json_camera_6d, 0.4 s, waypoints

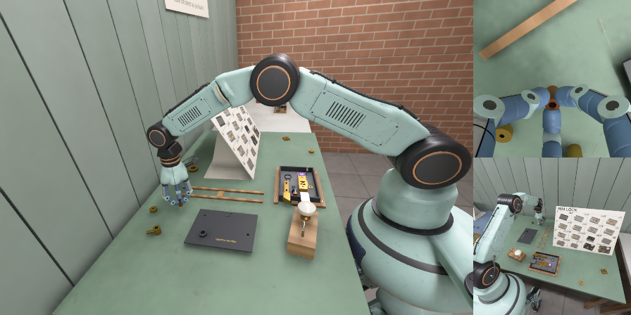R -200 147 743, 5 87 49, 31 45 -84, 8, tips 0 -11 146, 10 6 146, -12 7 146. Base. Camera 524, -6 -87 -49
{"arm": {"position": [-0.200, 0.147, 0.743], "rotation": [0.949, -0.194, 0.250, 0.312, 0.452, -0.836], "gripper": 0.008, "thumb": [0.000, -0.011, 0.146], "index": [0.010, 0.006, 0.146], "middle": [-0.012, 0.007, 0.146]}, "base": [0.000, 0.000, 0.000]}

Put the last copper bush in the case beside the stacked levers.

{"arm": {"position": [-0.199, 0.127, 0.733], "rotation": [0.951, -0.190, 0.242, 0.304, 0.453, -0.838], "gripper": 0.000, "thumb": [0.000, -0.004, 0.142], "index": [0.000, 0.000, 0.140], "middle": [-0.002, 0.001, 0.140]}, "base": [0.000, 0.000, 0.000]}
